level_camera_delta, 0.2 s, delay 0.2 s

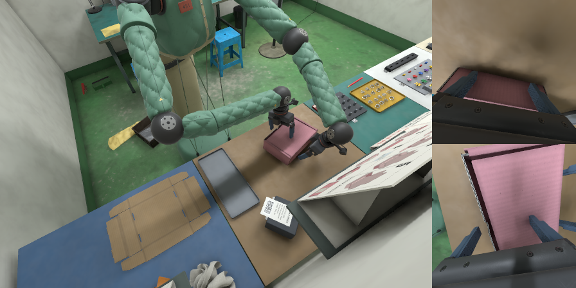R 253 836 649, 15 98 -16, 68 -22 -70, 104. L 365 862 549, -26 93 27, -72 0 -70, 110. Base. Camera 905, -7 81 58, 100 9 0

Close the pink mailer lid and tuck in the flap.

R497473491500499499460 L509485492488500487460 B500500500
